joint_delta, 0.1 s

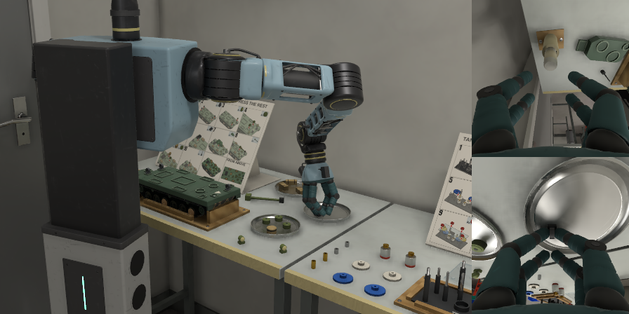R joints 84 56 -119 91 -99 73 -99, 412 -372 807, -21 -23 -95, 75 -66 0, 4, tips 19 -8 131, 19 12 131, -19 8 131, -19 -9 131. L joints 79 44 -84 62 -98 99 -96, 531 365 937, -24 10 -97, -39 -92 0, 48, tips 19 32 131, 19 -32 131, -19 -32 131, -19 31 131. Torso joints 736. Base. Camera -1081 -774 1449, 87 39 -30, 41 -91 0

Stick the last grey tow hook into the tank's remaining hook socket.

R509507501520497510507496t500501500i500499500m500496499r500504499 L500500500500500500500501t500500500i500500501m500500500r500500500
